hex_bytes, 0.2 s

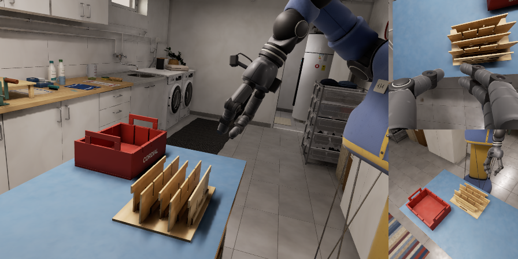R 99 179 647, -43 90 -9, 40 27 88, 29, tips 0 -30 176, 15 22 178, -15 22 178. Camera 1330, 3 29 96, 99 -10 0

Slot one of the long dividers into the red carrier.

8CF8528AA74D7B59B3E118008257FF8007FE7FC8007FE7FC
